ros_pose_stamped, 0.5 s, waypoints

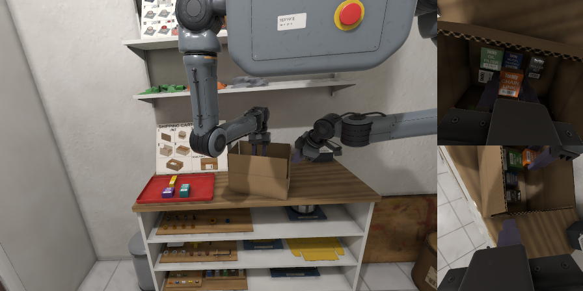R 250 -35 192, 50 37 -78, 86 -9 50, 0. L 390 109 142, 5 2 -100, -20 -98 -3, 35. Base. Camera -547 89 545, 92 21 -34, 20 -98 -7
right_pose: {position: {x: 0.2502, y: -0.0354, z: 0.1920}, orientation: {x: 0.663, y: 0.673, z: 0.325, w: 0.049}}
right_gripper: {position: 0.0000}
left_pose: {position: {x: 0.3903, y: 0.1086, z: 0.1417}, orientation: {x: -0.995, y: 0.101, z: -0.024, w: 0.014}}
left_gripper: {position: 0.0348}
base: {forward: 0.0000, left: 0.0000, turn_left: 0.000}

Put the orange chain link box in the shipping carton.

right_pose: {position: {x: 0.2499, y: -0.0350, z: 0.1918}, orientation: {x: 0.663, y: 0.673, z: 0.325, w: 0.049}}
right_gripper: {position: 0.0003}
left_pose: {position: {x: 0.3871, y: 0.0979, z: 0.0412}, orientation: {x: -0.995, y: 0.101, z: 0.000, w: 0.001}}
left_gripper: {position: 0.0000}
